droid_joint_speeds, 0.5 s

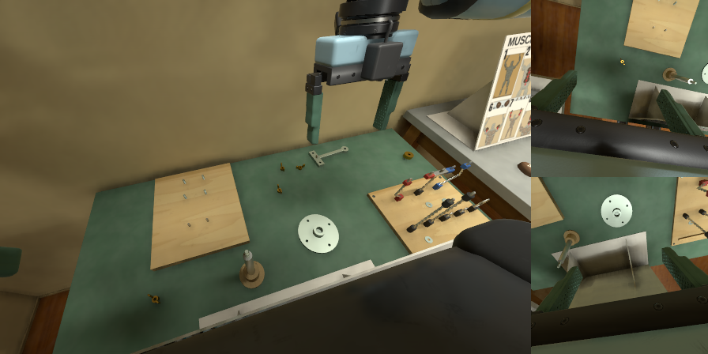R joints 149 46 -97 107 -54 104 -116, 415 -217 307, -26 0 -97, 0 -100 0, 110. L joints 152 57 -68 140 123 -104 90, 303 222 349, 25 1 -97, 0 -100 -1, 110. Torso joints 343. Base. Head -16 52. Camera 207 -21 505, 59 -17 -79, -28 -96 0

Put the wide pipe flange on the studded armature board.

[-0.14, 0.16, -0.06, 0.39, -0.26, -0.28, 0.12, 0.24, 0.00, 0.00, 0.00, 0.00, 0.00, 0.00, 0.00, 0.00, 0.001, 0.000, 0.000, 0.000, 0.00, 0.00]
